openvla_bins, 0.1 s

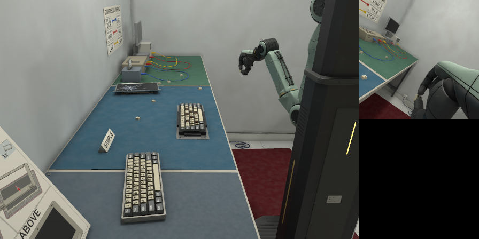R 327 -254 1502, -15 68 72, -9 -73 67, 3, tips 21 39 129, 24 69 131, 8 54 76, -13 51 67. Base. Camera 505, 0 -91 -41

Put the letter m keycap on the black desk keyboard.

110 134 118 130 112 118 0 128 128 128 128 128 128 128 128 128 128 128 128 128 128 128
